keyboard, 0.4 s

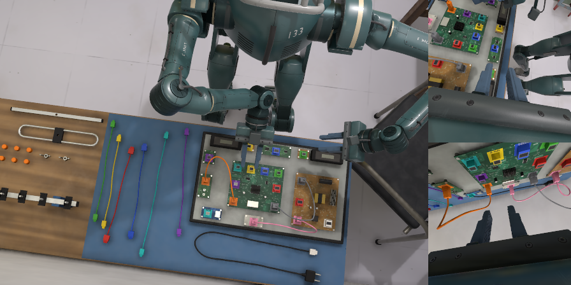R 119 1292 209, -11 53 -84, 99 0 -14, 30. L 341 1262 265, -72 69 9, 13 1 99, 26. Base. Camera 1420, 1 98 21, 100 -1 0

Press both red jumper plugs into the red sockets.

R> a57 r34 s2 i15 l3
